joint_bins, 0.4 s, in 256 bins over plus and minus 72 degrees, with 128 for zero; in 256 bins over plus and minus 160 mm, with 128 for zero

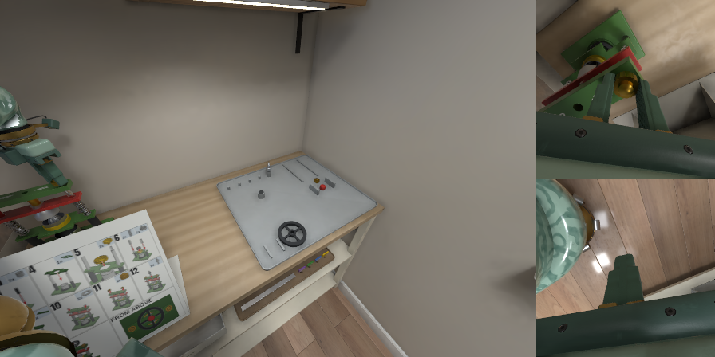R joints -7 13 -26 41 -2 -18 -3, 151 -289 466, 19 -5 -98, 66 -73 17, 0. L joints 49 84 -20 53 122 -135 -160, 312 737 1097, -1 0 -100, 10 -99 0, 26. Torso joints 369. Base. Head 20 38. Camera 136 30 1418, 74 27 -61, 34 -94 0

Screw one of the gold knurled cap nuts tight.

128 128 128 128 128 128 128 0 128 128 128 128 128 128 128 94 128 128 128 128 128 128
